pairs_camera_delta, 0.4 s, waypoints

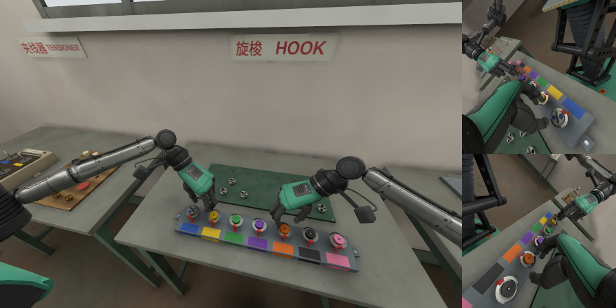R 166 191 469, 2 79 62, -100 0 3, 36, tips 15 21 125, 24 73 126, 6 72 125, -10 41 66, -21 39 59. L -94 155 506, 2 78 63, -86 -31 41, 36, tips 14 -22 125, 24 -72 126, 7 -72 126, -10 -41 66, -21 -39 60. Base. Camera 525, -2 -78 -62

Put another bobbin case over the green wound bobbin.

R: position x=+58 y=-36 z=+64 rotation rx=+0.3 ry=+7.7 rz=+6.2 grip=+1 thumb thumb_x=+0 thumb_y=-1 thumb_z=+0 index index_x=+0 index_y=+0 index_z=+0 middle middle_x=+0 middle_y=+0 middle_z=+0 ring ring_x=+0 ring_y=+0 ring_z=+0 little little_x=+0 little_y=-1 little_z=-1 | L: position x=+48 y=-37 z=+71 rotation rx=+0.5 ry=+23.1 rz=+18.5 grip=+1 thumb thumb_x=+1 thumb_y=+1 thumb_z=-1 index index_x=+0 index_y=+0 index_z=+0 middle middle_x=+0 middle_y=+0 middle_z=+0 ring ring_x=+0 ring_y=+0 ring_z=+0 little little_x=+1 little_y=+0 little_z=+0 | base forward=+0 left=+0 turn_left=+0.0
